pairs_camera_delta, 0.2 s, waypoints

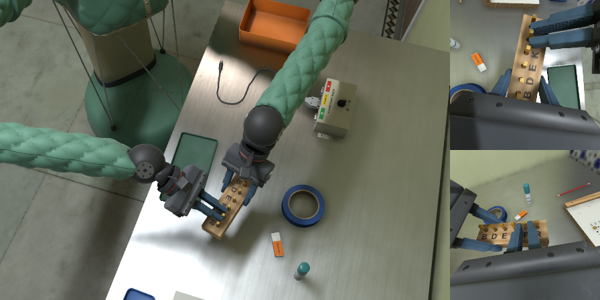R -14 145 1094, 77 56 31, -41 81 -42, 11. L 28 107 1146, -27 76 59, -84 -48 23, 52. Camera 1194, 1 -45 -89

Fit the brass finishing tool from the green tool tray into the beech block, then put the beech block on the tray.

R: position x=-4 y=-3 z=-1 rotation rx=+0.5 ry=+0.2 rz=+0.0 | L: position x=+1 y=+0 z=+0 rotation rx=-0.4 ry=-0.6 rz=+0.3 grip=-14
